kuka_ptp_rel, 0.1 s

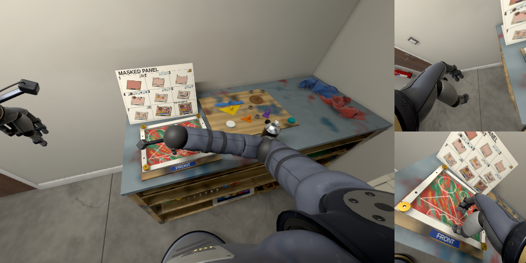R joints 50 21 -67 113 19 -98 72, 496 -27 982, 0 0 -100, 100 -3 0, 37, tips 15 21 124, 23 73 126, 6 72 126, -10 40 66, -21 39 60. L joints 95 69 -84 112 64 -86 66, 533 359 1151, -6 -2 -100, -91 -41 6, 43, tips 15 -18 124, 24 -76 125, 6 -76 125, -10 -40 66, -21 -40 59. Torso joints 789. Base. Head -17 49. Camera 125 -21 1498, 63 -19 -75, -29 -96 0

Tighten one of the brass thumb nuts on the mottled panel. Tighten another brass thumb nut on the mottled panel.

R: PTP_REL {A1 -0.44, A2 3.99, A3 -0.48, A4 4.03, A5 2.20, A6 3.39, A7 -3.23}
R: GRIP(36.9)
L: PTP_REL {A1 -1.73, A2 -1.16, A3 -0.82, A4 2.51, A5 -1.87, A6 1.72, A7 1.03}
L: GRIP(42.4)
L: SET_thumb({thumb_x 1.1, thumb_y -1.2, thumb_z 0.0})
L: SET_index({index_x 0.0, index_y 1.3, index_z 0.0})
